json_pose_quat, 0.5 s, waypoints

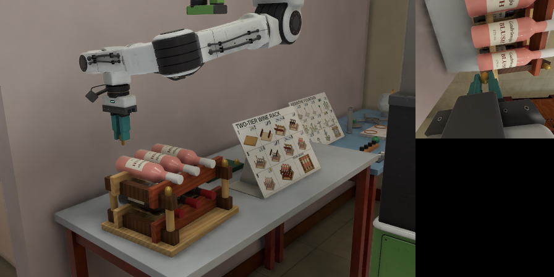R 673 304 286, 0 0 -100, -99 -13 0, 19. Base. Camera -347 1034 619, 65 -71 -27, -74 -67 -3
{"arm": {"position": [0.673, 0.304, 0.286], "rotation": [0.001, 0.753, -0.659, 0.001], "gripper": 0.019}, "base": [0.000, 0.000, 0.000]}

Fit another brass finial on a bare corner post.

{"arm": {"position": [0.670, 0.352, 0.218], "rotation": [-0.003, 0.742, -0.670, 0.001], "gripper": 0.000}}
